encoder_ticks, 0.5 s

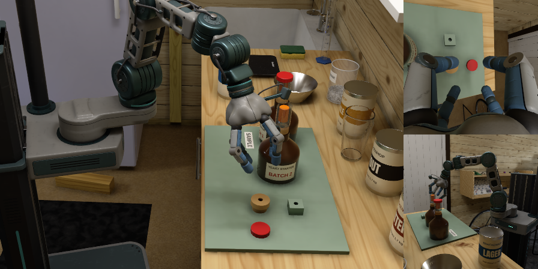R joints -2 65 11 96 0 46 87, 451 -431 181, 22 -42 -88, -87 -50 2, 69, tips 0 -43 158, 44 0 158, 0 45 158, -44 0 157. Torso joints 595. Base. Camera 31 -1419 938, 22 81 -55, 97 -25 3
2022,2788,2170,3135,2047,2566,3037,69,0,-43,158,44,0,158,0,45,158,-44,0,157,595,0,0,2048

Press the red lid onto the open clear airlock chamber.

2102,2747,2330,3102,2045,2519,3002,64,0,-41,158,41,0,158,0,42,158,-42,0,157,595,0,0,2048
